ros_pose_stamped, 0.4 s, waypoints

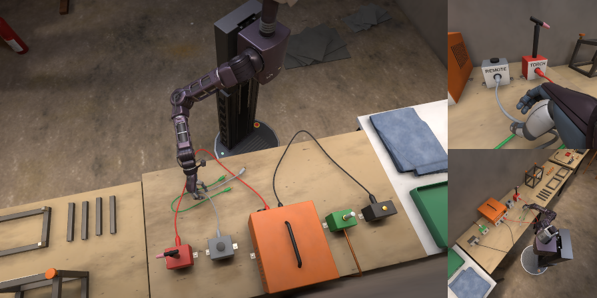R 272 -581 937, 56 26 -78, 37 -93 -5, 23, tips 13 22 105, 20 57 105, 5 57 106, -8 34 56, -18 33 50. Base. Camera 621 -721 2123, -34 27 -90, 67 74 -3
pose: {position: {x: 0.2715, y: -0.5809, z: 0.9372}, orientation: {x: -0.929, y: -0.169, z: -0.319, w: 0.083}}
gripper: {position: 0.0229}
thumb: {thumb_x: 0.0127, thumb_y: 0.0218, thumb_z: 0.1045}
index: {index_x: 0.0197, index_y: 0.0574, index_z: 0.1048}
middle: {middle_x: 0.0054, middle_y: 0.0573, middle_z: 0.1055}
ring: {ring_x: -0.0083, ring_y: 0.0336, ring_z: 0.0559}
little: {little_x: -0.0179, little_y: 0.0328, little_z: 0.0505}
base: {forward: 0.0000, left: 0.0000, turn_left: 0.000}

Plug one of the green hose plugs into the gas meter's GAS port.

pose: {position: {x: 0.2745, y: -0.5532, z: 0.9230}, orientation: {x: -0.851, y: -0.393, z: -0.339, w: 0.081}}
gripper: {position: 0.0231}
thumb: {thumb_x: 0.0128, thumb_y: 0.0222, thumb_z: 0.1041}
index: {index_x: 0.0197, index_y: 0.0576, index_z: 0.1048}
middle: {middle_x: 0.0054, middle_y: 0.0577, middle_z: 0.1051}
ring: {ring_x: -0.0083, ring_y: 0.0336, ring_z: 0.0561}
little: {little_x: -0.0178, little_y: 0.0328, little_z: 0.0505}
